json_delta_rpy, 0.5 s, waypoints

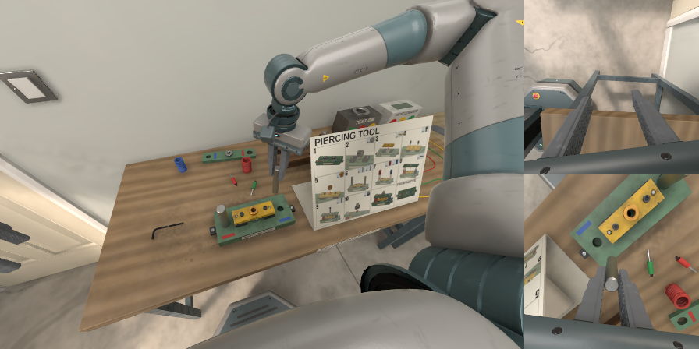R 446 -166 1025, 1 0 -100, 76 65 0, 19. L 421 481 991, 0 0 -100, 98 21 0, 60. Base. Head -17 48. Camera 129 -22 1409, 63 -20 -75, -30 -96 0

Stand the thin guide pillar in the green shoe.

{"right": {"position": {"x": -43.2, "y": -4.2, "z": -14.3}, "rotation": {"roll": 0.1, "pitch": 0.5, "yaw": 0.0}, "grip": 0.00}, "left": {"position": {"x": 0.2, "y": 0.1, "z": -0.3}}, "base": {"forward": 0.0, "left": 0.1, "turn_left": 0.0}}
